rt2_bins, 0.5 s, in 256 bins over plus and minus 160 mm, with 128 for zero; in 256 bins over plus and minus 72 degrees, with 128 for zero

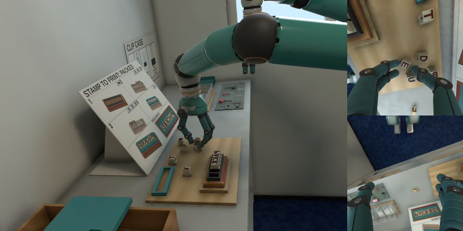R 480 0 222, 0 0 -100, 0 100 0, 126, tips 0 -75 146, 12 74 147, -12 74 147. L 602 243 45, 0 0 -100, 100 -2 0, 24, tips 0 21 145, 12 -20 147, -12 -20 146. Camera 194 975 446, 51 -78 -35, -86 -50 -15

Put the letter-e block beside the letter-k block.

0 128 128 128 128 128 128 0 128 128 128 128 128 128 128 128 128 128 128 122 128 128 128 234 128 123 128 128 135 128 128 134 128
